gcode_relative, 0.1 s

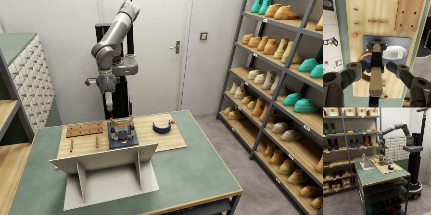R 636 -65 266, 0 0 -100, -100 0 0, 37, tips 0 -31 176, 30 123 159, 0 29 178, -30 125 157. Base. Camera 1594 -71 858, -80 25 -55, 27 96 4

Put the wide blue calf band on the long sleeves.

G91 G1 X0.2 Y-9.0 Z8.1 A0.0 B0.0 C0.2 S28.9
M100 (thumb) 0.0 2.6 0.0
M100 (index) 0.0 -1.7 0.8
M100 (middle) 0.0 -2.9 0.0
